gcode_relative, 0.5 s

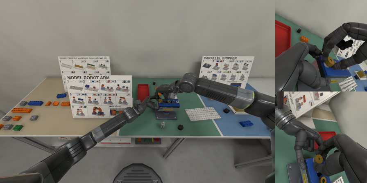R 478 -147 990, 0 -1 -100, 70 72 0, 19, tips 16 26 125, 25 61 126, 7 60 126, -10 40 66, -21 39 59. L 477 -147 953, 0 -98 -21, -100 0 0, 53, tips 15 -12 125, 24 -80 125, 6 -80 126, -10 -43 56, -22 -42 51. Base. Head 0 45. Camera 75 -1 1470, 71 0 -71, 0 -100 0

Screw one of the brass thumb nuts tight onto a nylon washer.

T1 G91 G1 X-0.2 Y-0.3 Z-0.2 A-0.1 B0.4 C-40.5 S1.9
T1 M100 (thumb) 1.4 10.6 -3.8
T1 M100 (index) -0.8 -6.9 -2.4
T1 M100 (middle) -0.9 -5.2 -2.3
T1 M100 (ring) 0.0 0.5 -4.8
T1 M100 (little) 0.8 1.0 -4.3
T2 G91 G1 X0.0 Y0.0 Z0.0 A0.0 B0.0 C0.0 S38.0
